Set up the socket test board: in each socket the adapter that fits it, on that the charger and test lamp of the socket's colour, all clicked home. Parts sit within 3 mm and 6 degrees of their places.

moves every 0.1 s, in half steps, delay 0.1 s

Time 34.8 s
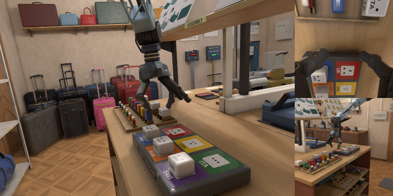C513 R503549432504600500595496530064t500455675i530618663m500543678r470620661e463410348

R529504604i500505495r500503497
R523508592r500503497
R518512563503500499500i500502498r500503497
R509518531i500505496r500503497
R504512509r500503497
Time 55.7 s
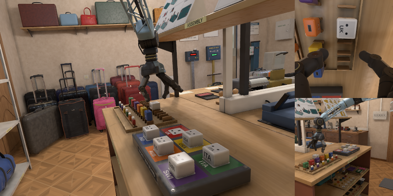C513 R502550481504600501595496530065t500455676i530624657m500543678r470625657e466421387

R492516534
R497512510
hold
hold
hold
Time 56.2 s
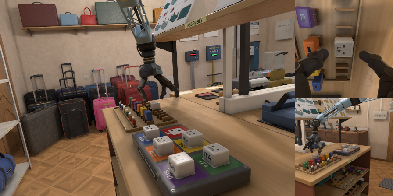C513 R500552490504600501595496530065t500455676i530624657m500543678r470625657e465424396

R500512500t500502500m500498500
R502524501t500505500m500495500
R502534501
R502536501t500505500m500495500
R498532499t500505500m500495500
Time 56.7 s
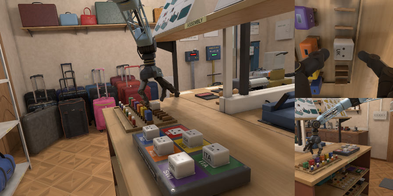C513 R500557490504600501595496530058t500458676i530624657m500539678r470625657e464429397

R500524500500500500500t500505500m500495500
R500512500t500505500m500495500
Rt500506500m500495500
Rt500506500m500495500
R500498500t500506500m500495500
